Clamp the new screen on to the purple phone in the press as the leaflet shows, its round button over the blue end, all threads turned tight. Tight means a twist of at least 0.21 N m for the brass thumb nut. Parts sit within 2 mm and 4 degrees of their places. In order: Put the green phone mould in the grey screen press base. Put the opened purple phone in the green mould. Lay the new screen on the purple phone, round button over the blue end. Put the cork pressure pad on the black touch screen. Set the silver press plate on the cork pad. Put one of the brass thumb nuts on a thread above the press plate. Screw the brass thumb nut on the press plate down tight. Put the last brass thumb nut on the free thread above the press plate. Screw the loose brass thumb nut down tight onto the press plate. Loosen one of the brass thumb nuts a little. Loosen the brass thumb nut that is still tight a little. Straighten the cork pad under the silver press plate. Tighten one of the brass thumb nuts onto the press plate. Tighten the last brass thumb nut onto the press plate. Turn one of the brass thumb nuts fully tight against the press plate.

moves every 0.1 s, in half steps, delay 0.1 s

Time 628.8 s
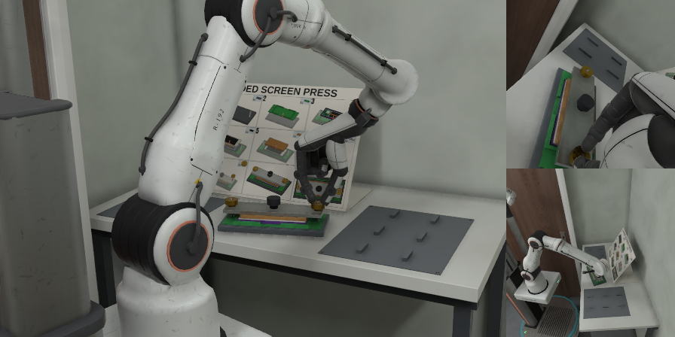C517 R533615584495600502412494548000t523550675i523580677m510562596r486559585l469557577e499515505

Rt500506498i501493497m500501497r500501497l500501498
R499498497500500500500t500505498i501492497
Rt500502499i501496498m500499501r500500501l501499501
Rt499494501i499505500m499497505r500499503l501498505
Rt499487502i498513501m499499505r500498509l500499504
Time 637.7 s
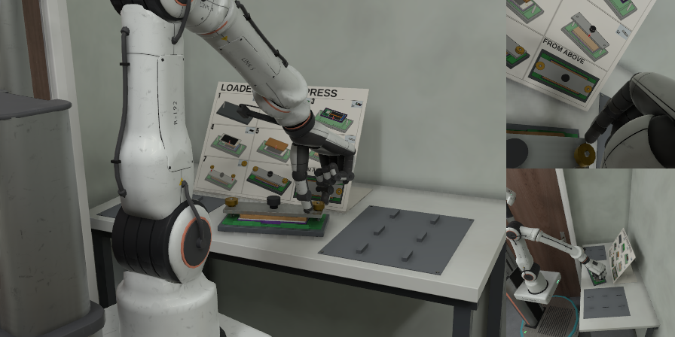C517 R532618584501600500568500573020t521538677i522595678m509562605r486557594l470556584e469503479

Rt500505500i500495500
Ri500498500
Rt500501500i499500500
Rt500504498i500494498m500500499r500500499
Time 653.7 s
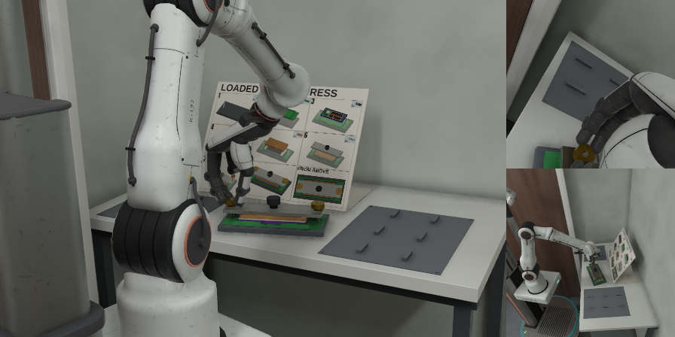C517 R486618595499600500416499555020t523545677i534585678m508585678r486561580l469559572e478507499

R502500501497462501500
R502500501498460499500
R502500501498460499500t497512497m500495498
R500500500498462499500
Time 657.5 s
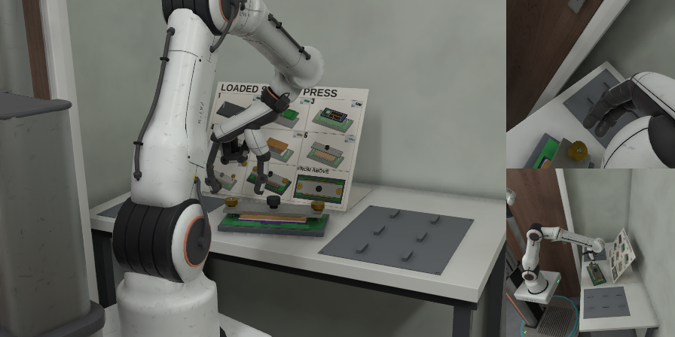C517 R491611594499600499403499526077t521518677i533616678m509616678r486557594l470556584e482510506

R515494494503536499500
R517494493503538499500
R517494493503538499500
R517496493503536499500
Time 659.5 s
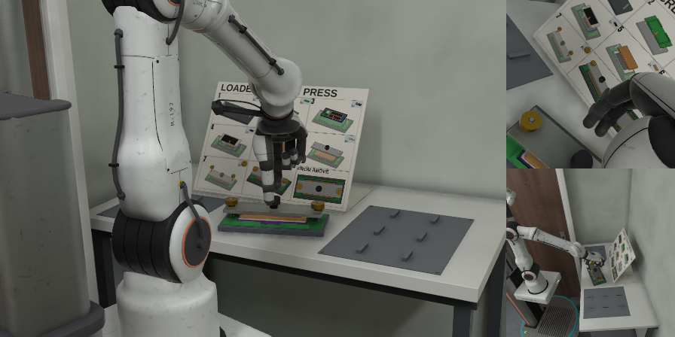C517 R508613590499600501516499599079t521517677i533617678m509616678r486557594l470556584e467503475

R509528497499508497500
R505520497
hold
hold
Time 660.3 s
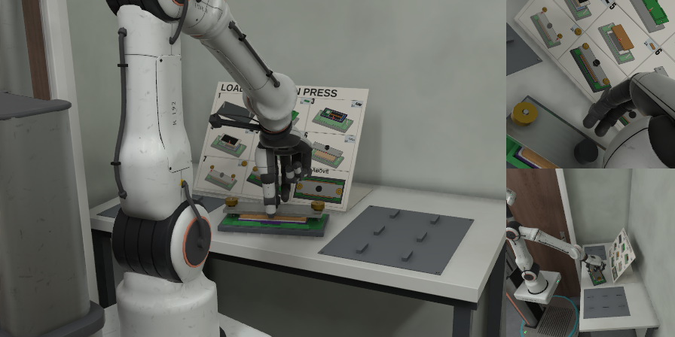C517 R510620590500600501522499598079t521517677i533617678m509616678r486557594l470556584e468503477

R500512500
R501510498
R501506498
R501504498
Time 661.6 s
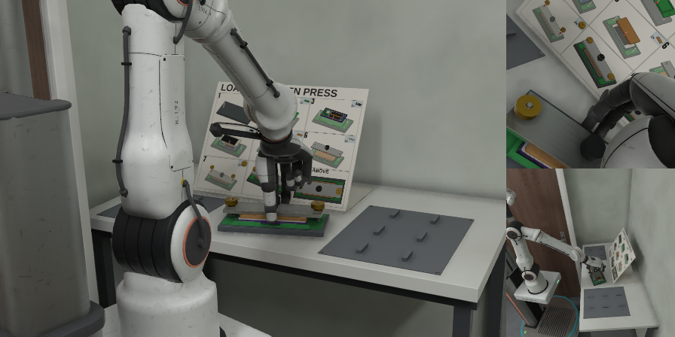C517 R510624590500600501522499598068t521521677i533610678m509610679r486557594l470556584e469503480

R499500497t501508499i500499500m500498499r500500499l500500499
Rt501515499i500497500m500496499r500500496l500500496
Rt501517498i499494499m500493498l501501496
Rt501515498r500500496l501501496
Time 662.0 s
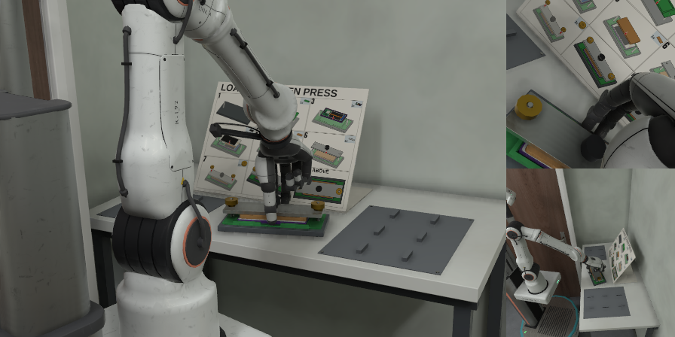C517 R510624590500600501522499598065t521523677i534610678m509609678r486557591l470556582e469503480

Rt501516498i499492499m500491498r500500496l501501497
Rr500500496l501501497
Rr500501496l500501497
Rr499501496l500501497
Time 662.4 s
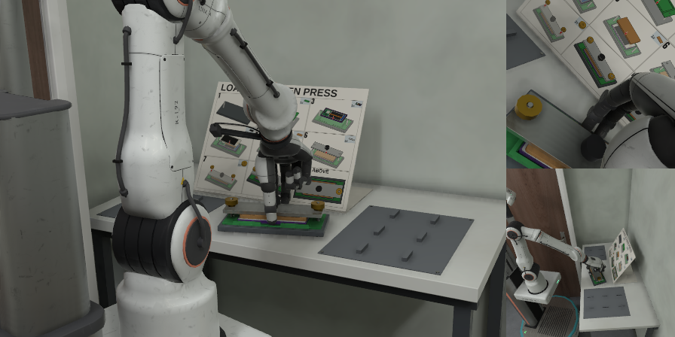C517 R510624590500600501522499598064t521524677i533609678m509609678r486557586l470558577e469503480

hold
Rr499501496l500501497
hold
R500498500
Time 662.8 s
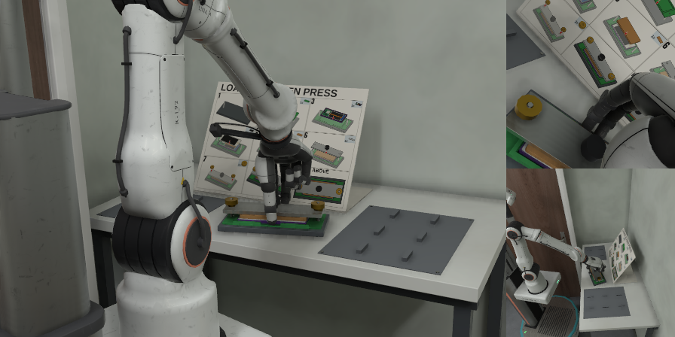C517 R510624590500600501522499598064t521524677i533609678m509609678r486558581l469559573e469503480

Rr500502498l500501499
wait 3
R500496500
R498496499
hold
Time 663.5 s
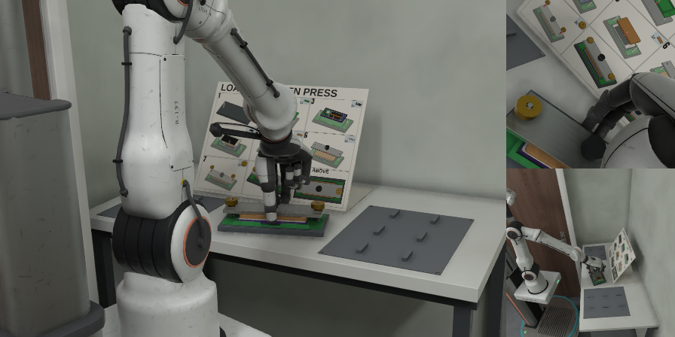C517 R510624590500600501522499598064t521524677i533609678m509609678r486560580l469560572e469503480

R499496497502502501500
R499496497
hold
R496496499
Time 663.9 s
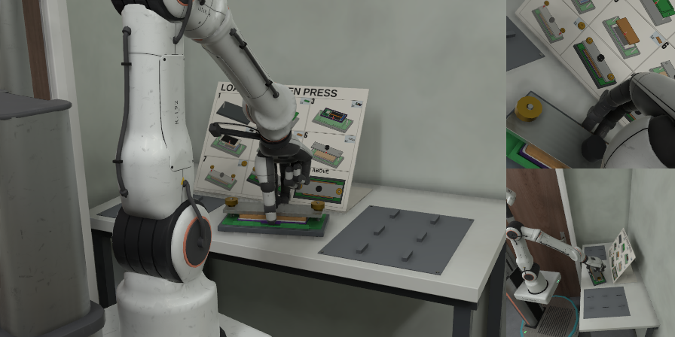C517 R510624590500600501523499597064t521524677i533609678m509609678r486560580l469560572e469503479

hold
hold
hold
hold
R501496498501502498500
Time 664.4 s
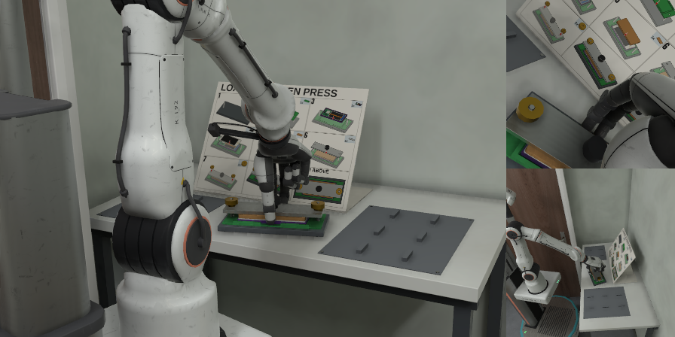C517 R509624590500600501523499597064t521524677i533609678m509609678r486560580l469560572e469503479

R501496496
R499496496500502500500
hold
hold
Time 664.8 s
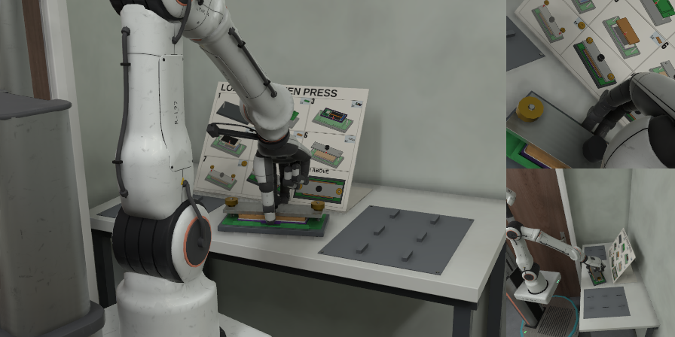C517 R509624590501600501524499597064t521524677i533609678m509609678r486560580l469560572e469503479

hold
R501498498
R501500498
hold
Rt502512498i500494499m500494499r500501500
Rt501504500i500498500m500498500
Rt500499500i500501500m500501500r500499500
Rt500499500i500501500m500501500r500499500
Rt500499500i500502500m500502500
Rt500498500i500502500m500502500
Rt500494500i500506500m500505500r500500502l500499502
Rm500505500r500499503l500500504
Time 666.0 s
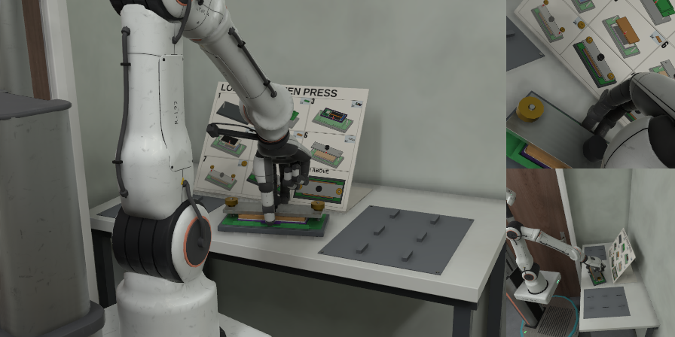C517 R509624590501600501524499597071t521521677i534612678m509612678r486560580l469560572e469503479

Rr500498508l500498505
Rt501499500r500499506l501497508
Rr500499504
Rr500500503l501500502
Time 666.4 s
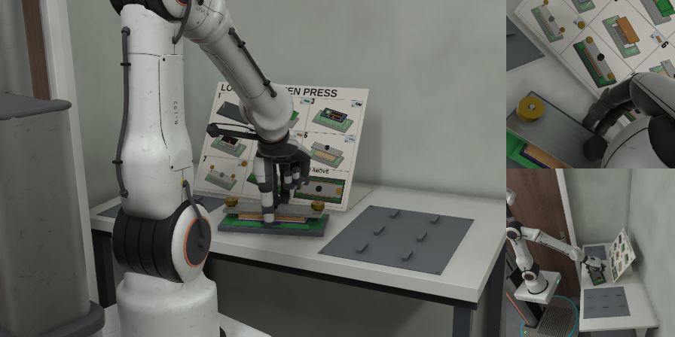C517 R509624590501600501524499597080t521516677i534616678m509617678r486558587l469557580e469503479

Rr500500503l501500502
Rr500500503
Rr500500503
R501496498r500500503l500499502
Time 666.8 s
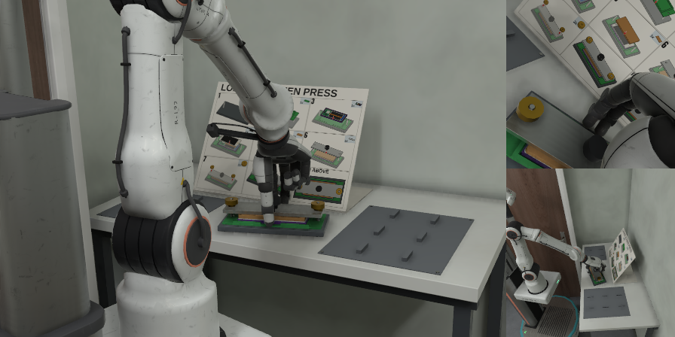C517 R509624590501600501524499597080t521516677i534616678m509617678r486557591l470556583e469503479

R501478498
R498456499
R492432499
R483422501500504500500t500503500i500497500m500497500
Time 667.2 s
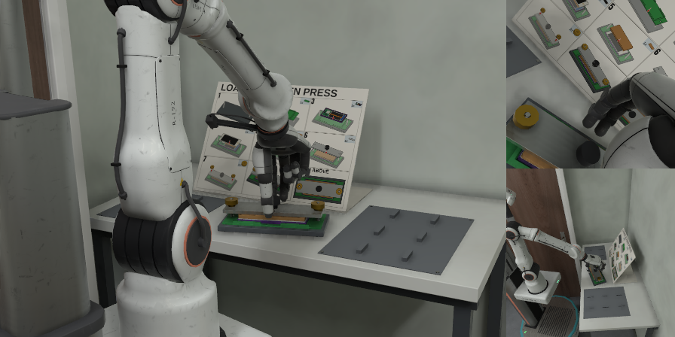C517 R508615590501600501524499597080t521516677i534617678m509617678r486558594l469555585e466503474

R468428506500510500500t500509500i500492500m500491500
R454446510497516501500t500512500i500488500m500488500
R447462514497518501500t500511500i500488500m500488500
R438486515500520500500t500510500i500495500m500494500
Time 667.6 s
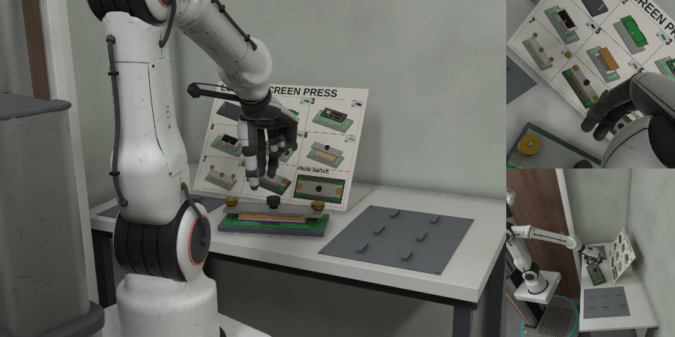C517 R500603592501600501535499594056t521527677i534605678m509604678r486558594l469555585e464503466

R434506514500520500500t500502500i500495500m500495500
R443526513497516501500t500503500
R459542509497512501500t500501500i500498500
R475546504499506502500t499500500i500499500
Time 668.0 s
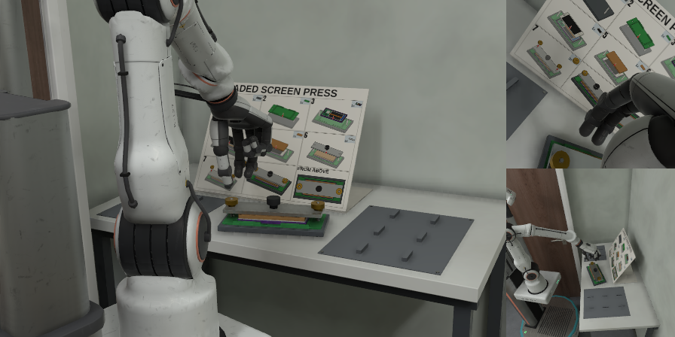C517 R488608595502600500547499588047t521532677i534600678m509600678r486558594l469555585e466503469

R489538501t500501500
R498522499t500502500
Rt500502500
hold
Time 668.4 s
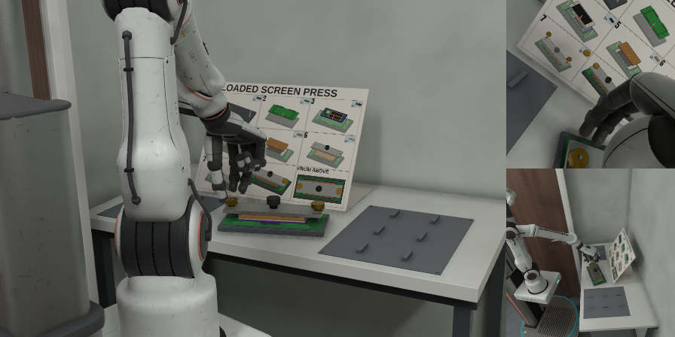C517 R486614595501600500547500588045t521533677i534600678m509600678r486558594l469555585e466503472

hold
R501506496t500501500i500499500m500499500
R501514496502502501500
R501516496i500499500
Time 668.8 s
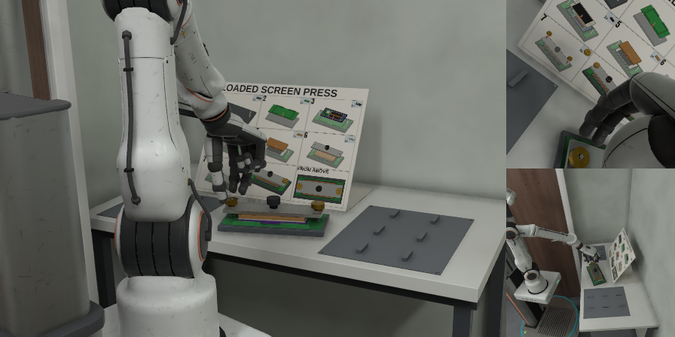C517 R486615595501600500547500588044t521534677i534599678m509599678r486558594l469555585e466503472

R501514498
R501510498
R501508498
hold
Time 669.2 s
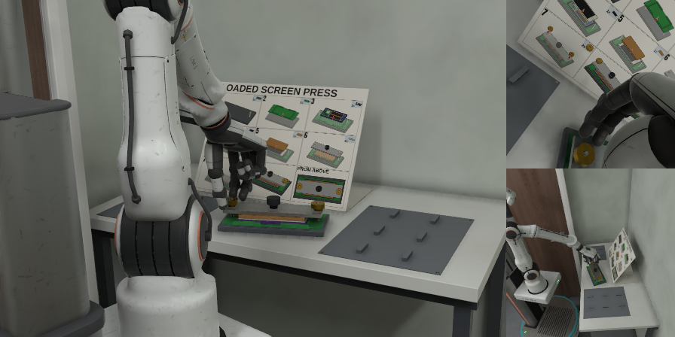C517 R486618595501600501548499588043t521534677i534598678m509599678r486558594l469555585e466503474

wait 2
Rt500505500i500495500m500495500
hold
Rt500505500i500495500m500494500
Rt500505500i500495500m500494500
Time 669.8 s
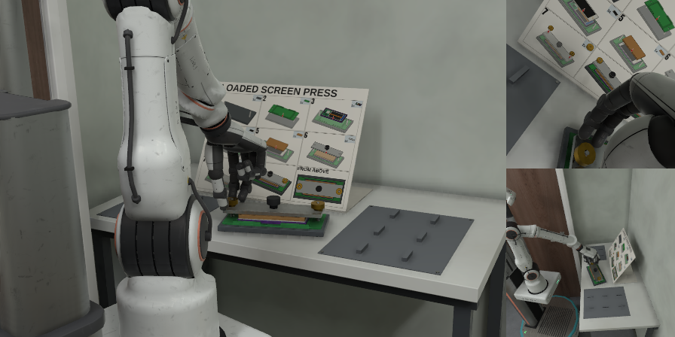C517 R486618595501600501548499588036t521538677i534595678m509595678r486558594l469555585e466503474

Rt500505500i500495500m500494500
Rt500505500i500495500m500494500
Rt500505500i500495500m500494500
Rt500500499i500495500m500499500
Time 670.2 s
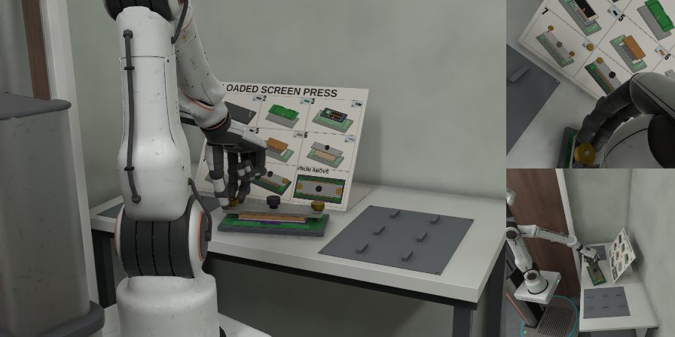C517 R486618595501600501548499588024t522543677i534589678m509588679r486558594l469555585e466503474

Rt500505498i499498499m500497498
R501500498t501513497i499495498m500494497r500500497l501500497
Rt501520495i498492497m499490496r500500496l501501496
Rt501515496i499494498m499492497r500500496
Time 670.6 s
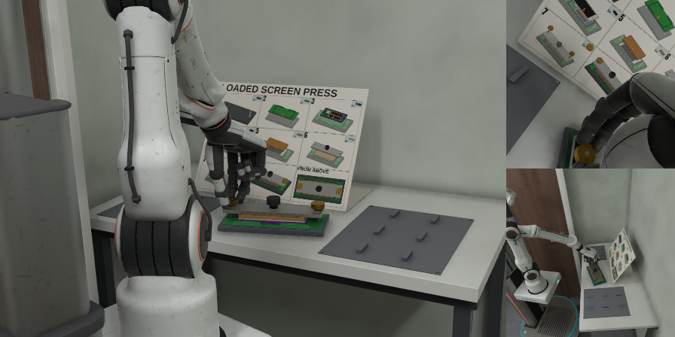C517 R486618595501600501548499588021t522545677i534587678m509587678r486557591l470556582e466503474

R501498498500508500500r500500496l501501496
R503498499500522500500r500500496
R503498499500534500500r499500496l501501497
R501498498500538500500t501515496i499493498r499501496l500501497
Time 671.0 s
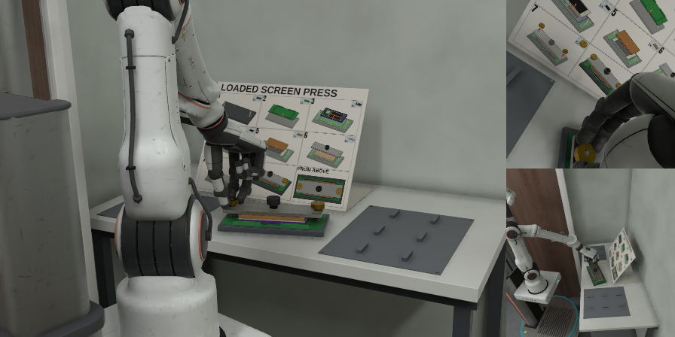C517 R486618595500600501560499580021t522545676i534587678m508587678r486557586l470557578e466503476

R500500500501536498500t501517495i499492497m500491496r500501496l500501497
R503500499499536497500t501519494i498491497m500490496r500501496l500501497
R503498499498536499500t502520494r500501497l500501497
R503500499500536500500
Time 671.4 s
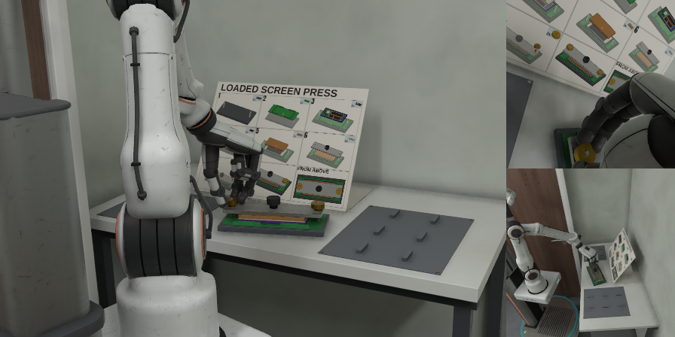C517 R486618595501600501578498562021t521545676i534586678m509587678r486558582l469558574e466503480

R503500499500536500500r499502498l500501498
R503500499498536499500
R503500499497536501500
R503500499499536502500
